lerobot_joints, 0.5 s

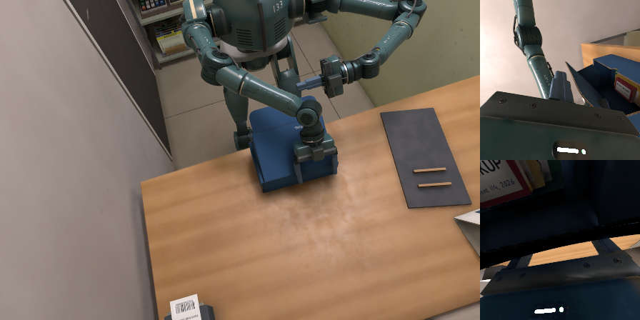R joints 104 -5 -116 52 -87 60 60, 652 39 71, 50 1 -87, -1 100 1, 100. L joints 82 58 -80 111 -17 39 -13, 424 50 220, -1 -100 -9, 46 8 -88, 0. Torso joints 262. Base. Camera 1050 -170 971, -49 -1 -87, 20 97 -13
{"right_j1.pos": 104.2, "right_j2.pos": -5.1, "right_j3.pos": -116.2, "right_j4.pos": 52.4, "right_j5.pos": -87.4, "right_j6.pos": 60.3, "right_j7.pos": 60.1, "right_grip.pos": 90, "left_j1.pos": 81.8, "left_j2.pos": 58.4, "left_j3.pos": -79.5, "left_j4.pos": 111.5, "left_j5.pos": -17.1, "left_j6.pos": 39.1, "left_j7.pos": -13.2, "left_grip.pos": 0, "t1.pos": 262.1, "forward.pos": 0.0, "left.pos": 0.0, "turn_left.pos": 0.0}

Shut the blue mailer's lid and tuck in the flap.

{"right_j1.pos": 104.4, "right_j2.pos": -4.8, "right_j3.pos": -116.4, "right_j4.pos": 53.3, "right_j5.pos": -87.7, "right_j6.pos": 60.0, "right_j7.pos": 60.8, "right_grip.pos": 90, "left_j1.pos": 79.6, "left_j2.pos": 56.8, "left_j3.pos": -75.1, "left_j4.pos": 112.9, "left_j5.pos": -27.8, "left_j6.pos": 37.2, "left_j7.pos": -31.3, "left_grip.pos": 0, "t1.pos": 262.6, "forward.pos": 0.2, "left.pos": 0.0, "turn_left.pos": 0.0}
